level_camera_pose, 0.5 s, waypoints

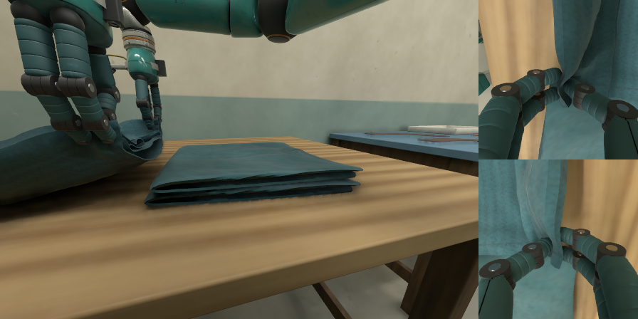R -210 13 398, 2 100 -1, -25 1 97, 1, tips 0 -13 146, 12 5 147, -12 5 147. L -159 13 183, -2 100 1, -26 -2 97, 1, tips 0 14 145, 12 -4 147, -12 -4 147. Base. Head -34 15. Camera 114, 0 26 97, 100 0 0
R448503349502600499475501597001t500500500i500500500m500500500 L460503296498600501474498597001t500500500i500500500m500500500 B500500500 E500500

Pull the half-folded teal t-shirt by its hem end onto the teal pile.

R451501350502600500475500597000t500514494i500488494m500489495 L464500296499600500474499597000t500487494i500511494m500510495 E501500
